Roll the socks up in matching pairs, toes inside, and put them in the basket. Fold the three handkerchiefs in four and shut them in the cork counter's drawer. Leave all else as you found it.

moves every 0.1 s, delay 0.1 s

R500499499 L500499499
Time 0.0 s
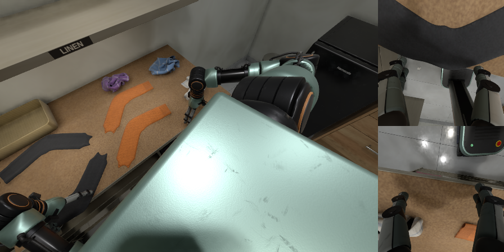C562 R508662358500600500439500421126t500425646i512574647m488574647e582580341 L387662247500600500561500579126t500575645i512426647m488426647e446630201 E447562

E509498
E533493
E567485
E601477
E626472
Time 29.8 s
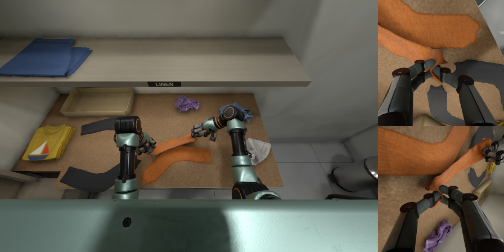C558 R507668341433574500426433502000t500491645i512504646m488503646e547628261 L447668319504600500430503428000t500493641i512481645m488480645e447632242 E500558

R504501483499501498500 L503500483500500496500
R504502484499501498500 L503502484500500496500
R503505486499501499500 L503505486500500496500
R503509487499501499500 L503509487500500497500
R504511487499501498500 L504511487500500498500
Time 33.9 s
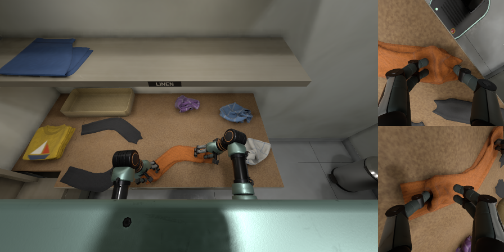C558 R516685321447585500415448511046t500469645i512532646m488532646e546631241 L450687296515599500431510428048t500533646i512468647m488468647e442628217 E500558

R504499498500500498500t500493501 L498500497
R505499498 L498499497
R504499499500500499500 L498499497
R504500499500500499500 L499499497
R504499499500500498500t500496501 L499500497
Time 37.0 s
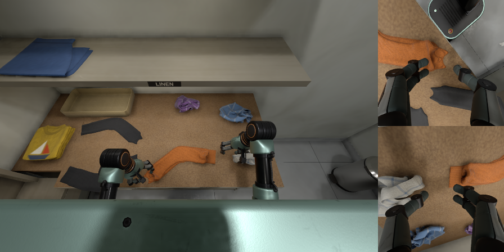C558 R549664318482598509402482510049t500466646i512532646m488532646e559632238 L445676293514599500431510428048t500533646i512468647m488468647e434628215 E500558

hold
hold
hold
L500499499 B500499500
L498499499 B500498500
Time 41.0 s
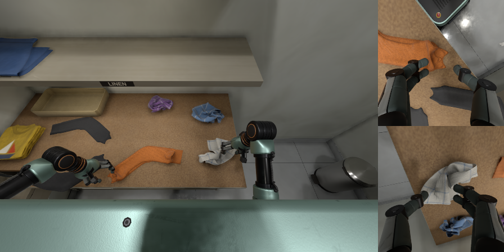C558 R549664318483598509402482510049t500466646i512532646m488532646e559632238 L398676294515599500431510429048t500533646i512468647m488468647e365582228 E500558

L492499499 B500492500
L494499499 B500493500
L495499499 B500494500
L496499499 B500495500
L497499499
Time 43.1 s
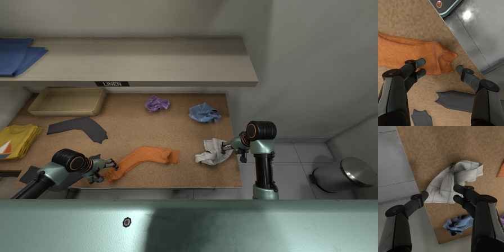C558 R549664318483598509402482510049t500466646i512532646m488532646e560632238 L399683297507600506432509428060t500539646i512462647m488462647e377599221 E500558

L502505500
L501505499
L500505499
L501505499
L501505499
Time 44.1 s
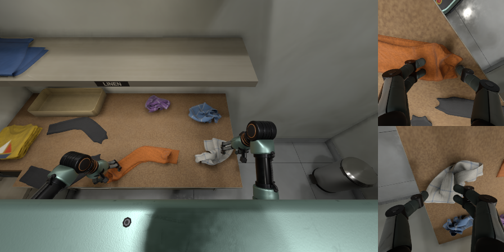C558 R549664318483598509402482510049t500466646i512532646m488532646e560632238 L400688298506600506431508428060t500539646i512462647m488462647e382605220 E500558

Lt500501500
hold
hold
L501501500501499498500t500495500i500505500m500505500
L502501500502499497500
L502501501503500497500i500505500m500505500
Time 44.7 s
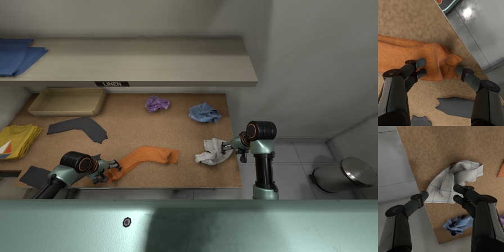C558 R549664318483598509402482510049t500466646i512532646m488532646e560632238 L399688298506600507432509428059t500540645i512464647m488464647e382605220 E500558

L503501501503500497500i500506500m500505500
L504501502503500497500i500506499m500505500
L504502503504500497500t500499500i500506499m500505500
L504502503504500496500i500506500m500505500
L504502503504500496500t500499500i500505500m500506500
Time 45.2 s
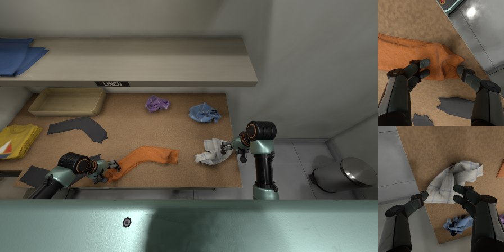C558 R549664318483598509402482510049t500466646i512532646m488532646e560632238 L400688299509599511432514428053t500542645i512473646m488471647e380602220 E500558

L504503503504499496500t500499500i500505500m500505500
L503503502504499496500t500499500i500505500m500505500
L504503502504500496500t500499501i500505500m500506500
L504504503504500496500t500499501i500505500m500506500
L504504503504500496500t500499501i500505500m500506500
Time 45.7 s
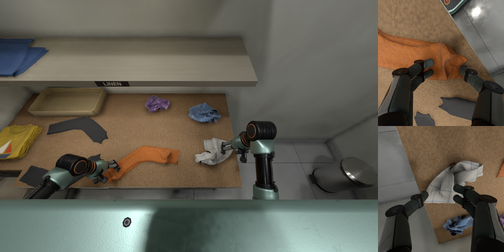C558 R549664318483598509402482510049t500466646i512532646m488532646e559632238 L401687300513598514432519429051t500548645i512480647m488480647e378600220 E500558

L503505502504500495500t500499501i500505500m500506500
L504505503504500495500i500505500m500506500
L504506503505499495500i500505500m500506500
L504506503505499495500i500505500m500506500
L504507503505500495500t500496501i500505500m500506500
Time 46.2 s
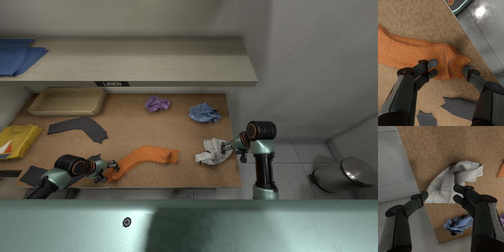C558 R549664318483598509402482510049t500466646i512532646m488532646e559632238 L402686301515597517433523429048t500553645i512487647m488488647e377598220 E500558

L504507503505500494500i500505500m500506500
L504507503506500494500i500505500m500506500
Lt500494501i500505500m500506500
Li500505500m500506500
Li500506500m500505500
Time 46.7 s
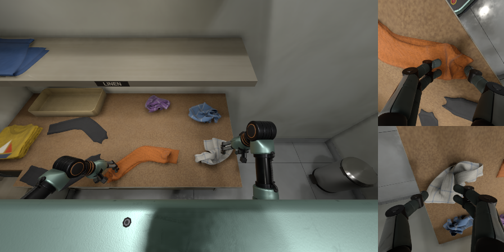C558 R549664318483598509402482510049t500466646i512532646m488532646e559632239 L402686302517597519433526430043t500555644i512494647m488496647e376597220 E500558

Li500506500
Lt500489502i500503499m500504498
Lt500486502i500502498m500504498
L502507502502500497500i500492500m500493500
L502506501501500498500t500485501i500480501m500480501
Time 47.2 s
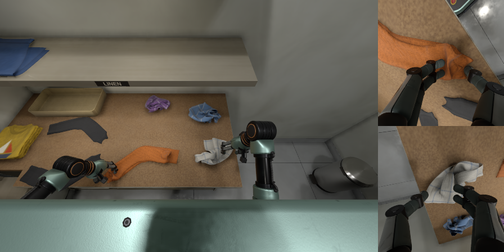C558 R549664318483598509402482510049t500466646i512532646m488532646e559632239 L402686301517597518433525430037t500553644i512498646m488501646e376597221 E500558

L502505501501499499500t500487501i500467501m500467501
L501503500501499499500t500487501
L501502499500500500500t500487501i500479500m500477500
L500500498499500501500t500489500
L500499498498500502500t500492500
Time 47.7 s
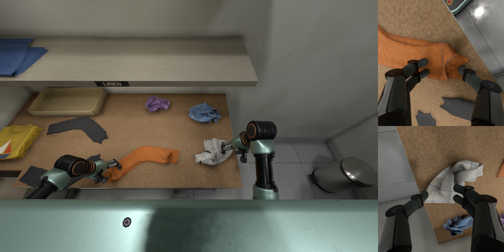C558 R549664318483598509402482510049t500466646i512532646m488532646e560632238 L401687300514598515433520429057t500538645i512464647m488465647e377599219 E500558

L499498497497500502500t500499500
L499498498498500502500t500503500
L499499498
L500500498499500501500
L500501498498500501500
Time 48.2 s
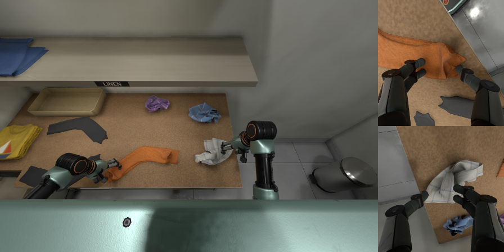C558 R549664318483598509402482510049t500466646i512532646m488532646e560632238 L401687299511599512432516428060t500539645i512462647m488462647e378600220 E500558

L500501499498500502500
hold
L500500498499500502500
hold
L501500498499500501500
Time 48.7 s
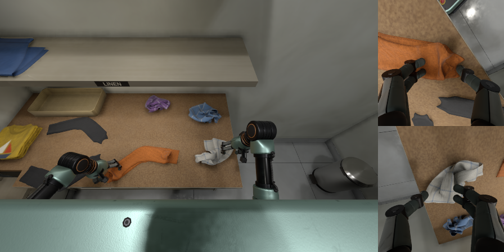C558 R549664318483598509402482510049t500466646i512532646m488532646e560632238 L400687299508599509432512428060t500539645i512462647m488462647e380603220 E500558

L500500499498500501500
L500501499498500502500
L500500499
hold
hold
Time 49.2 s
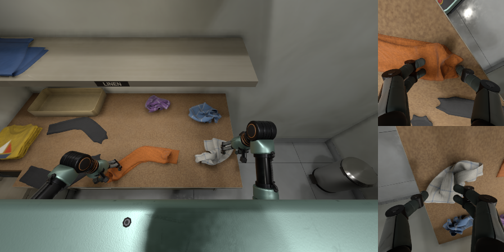C558 R549664318483598509402482510049t500466646i512532646m488532646e560632238 L400688298506600507432509428060t500539645i512462647m488462647e382605220 E500558

hold
Lt500498500i500503499m500503499
L500500499t500495500i500505499m500505499
Li500505500m500505500
L501500499t500495500i500505500m500505500
Lt500495500i500505500m500505500
Lt500495500i500505500m500505500
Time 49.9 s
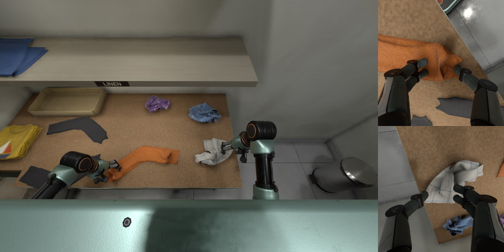C558 R549664318483598509402482510049t500466646i512532646m488532646e560632238 L400688298506600507432509428049t500534645i512467646m488468646e382605220 E500558

Lt500495500i500505500m500505500
Lt500495500i500505500m500505500
Lt500495500i500505500m500505500
Lt500495500i500505500m500505500
Lt500495500i500505500m500505500
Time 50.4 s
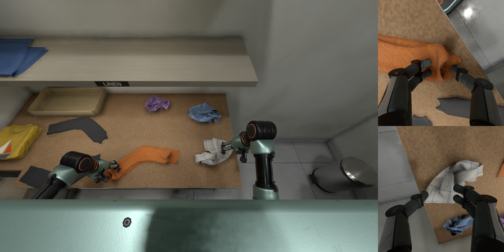C558 R549664318483598509402482510049t500466646i512532646m488532646e560632238 L400688298506600507432509428033t500525645i512475646m488475646e382605220 E500558

Lt500495500i500505500m500505500
Lt500495500i500505500m500505500
Lt500495500i500505500m500505500
Lt500495500i500505500m500505500
Lt500495500i500505500m500505500
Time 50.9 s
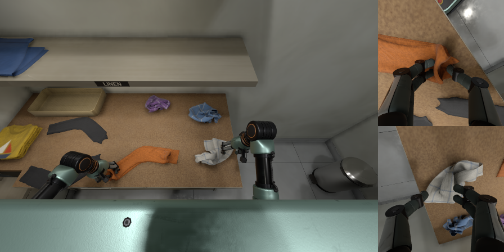C558 R549664318483598509402482510049t500466646i512532646m488532646e560632238 L400688298506600507432509428021t500519645i512481647m488481647e382605220 E500558

Lt500495500i500505500m500505500
Lt500495500i500505500m500505500
Lt500495500i500505500m500505500
Lt500495500i500506500m500505500
Lt500495500i500506500m500506500
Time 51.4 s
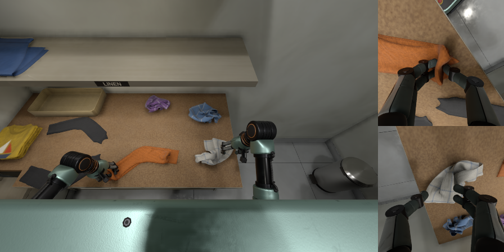C558 R549664318483598509402482510049t500466646i512532646m488532646e560632238 L400688298506600507432509428008t500512646i512487647m488487647e382605220 E500558

Lt500495500i500506500m500506500
Lt500494499i500507499m500507499
Lt500493499i500508499m500508499
Lt500498499i500508499m500504499
Lt500494497i500506497m500506497
Lt500483492i500514493m500515493
Lt500474486i500520489m500521490
Lt500471483i500523488m500524488
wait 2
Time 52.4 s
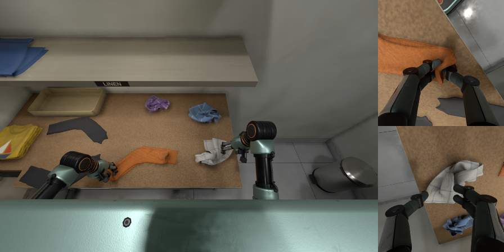C558 R549664318483598509402482510049t500466646i512532646m488532646e560632238 L400688298506600507432509428000t500507646i512493647m488492647e382605220 E500558

L501500500m500522489
L502500501
hold
hold
L502500501
hold
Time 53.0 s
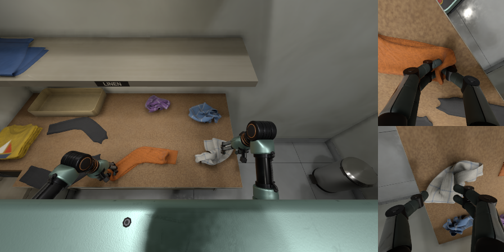C558 R549664318483598509402482510049t500466646i512532646m488532646e560632238 L400688299506600507432509428000t500507646i512494647m488492647e383605221 E500558

L502500501
L502500501
L502500501500500500500
L502500501
L502500502
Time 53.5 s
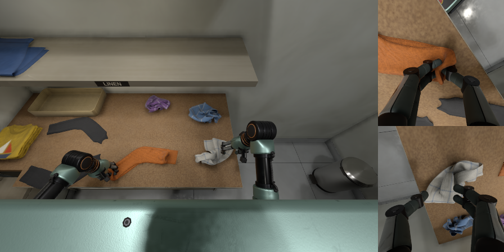C558 R549664318483598509402482510049t500466646i512532646m488532646e560632238 L401688299506600506432509428000t500507646i512494647m488493647e384606221 E500558

hold
L502501501
L502501501
L502500502
L502501502
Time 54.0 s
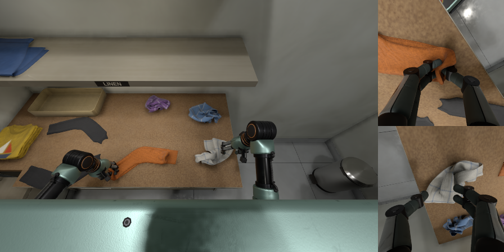C558 R549664318483598509402482510049t500466646i512532646m488532646e560632238 L401688300506600506432509428000t500507646i512494647m488493647e384607221 E500558

L502501501
hold
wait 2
R501498500
R501494500e500495500 Le507501500
R500489500e500489500 L501502501e512500500
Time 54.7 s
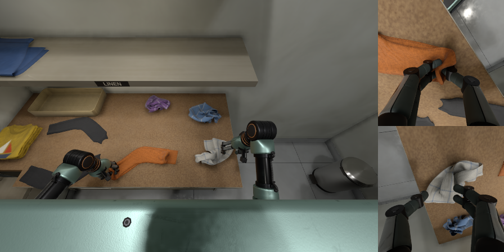C558 R549663318483598509402482510049t500466646i512532646m488532646e560632238 L402689300506600506432509428000t500507646i512494647m488493647e385608221 E500558

R500485499e499485499 Le515498500
R501483499e500483499 Le516496500
R501482499e500481499 Le517495501
R500483500e500481500 L501501500e516494501
R500484500e500484500 Le514494502
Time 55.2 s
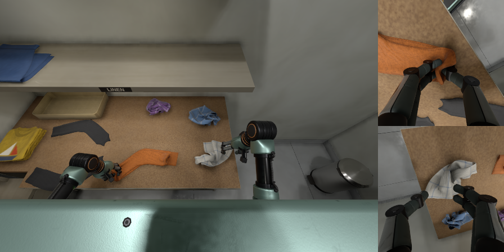C558 R549664318483598509402482510049t500466646i512532646m488532646e560633238 L401697300506600506432509428000t500507646i512494647m488493647e391614221 E500558

R500486500e500487500 Le511495502
R501490499e500491500
hold
hold
hold
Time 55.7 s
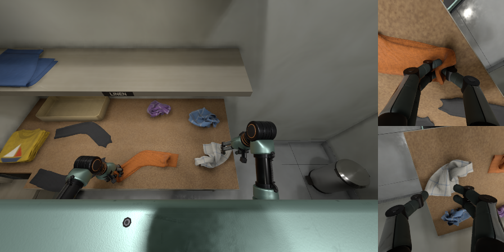C558 R549664318483598509402482510049t500466646i512532646m488532646e560632238 L401702300506600506432509428000t500507646i512494647m488493647e395616222 E500558

R500499500
hold
L501500501500500500500
L502498501497500503500
L503496502494500506500
L504494503492500508500
L503493503491500508500
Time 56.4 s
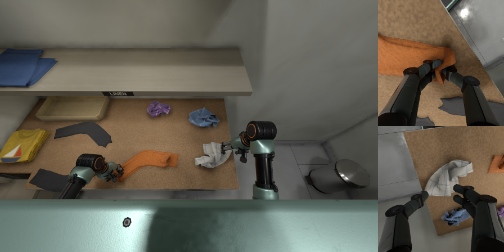C558 R549664318483598509402482510049t500466646i512532646m488532646e560632238 L402701300500600501431501427000t500507646i512494647m488493647e400620225 E500558

L503492503491500509500
L502493502491500509500
L502493501491500508500
L502493501491500508500
L503495502491500509500
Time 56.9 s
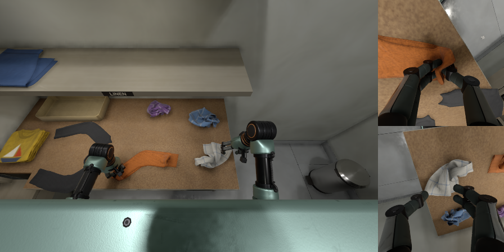C558 R549664318483598509402482510049t500466646i512532646m488532646e560632238 L402698301487598486433481429000t500507646i512494647m488493647e408625231 E500558

L505498503490500510500
L505499504490500510500
L505499504490500510500
L505499504490500509500
L505499504490500509500
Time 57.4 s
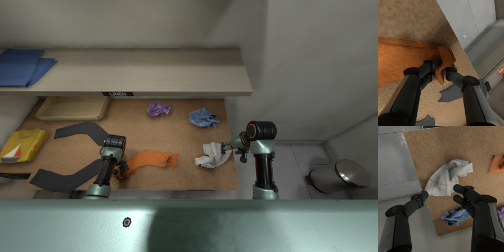C558 R549664318483598509402482510049t500466646i512532646m488532646e559632237 L404697303471591469438458434000t500507646i512494647m488493647e422630242 E500558

L505499504490500510500
L505499504490500510500
L505499504490501510500
L504499504491501509500
L504500503491500509500
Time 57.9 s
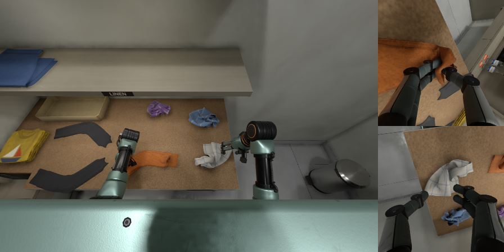C558 R549664318483598509402482510049t500466646i512532646m488532646e559632237 L406696305455576453448435445000t500507646i512494647m488493647e435630257 E500558

L504500503490500509500
L505500503490500510500
L505499504491500509500
L503499502494500506500
hold
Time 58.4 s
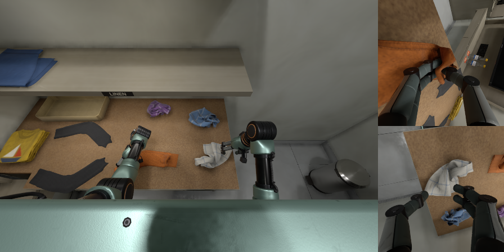C558 R549664318483598509402482510049t500466646i512532646m488532646e559632237 L408696307445560442459420457000t500507646i512494647m488493647e440627269 E500558

hold
hold
hold
L501500501
L502500502
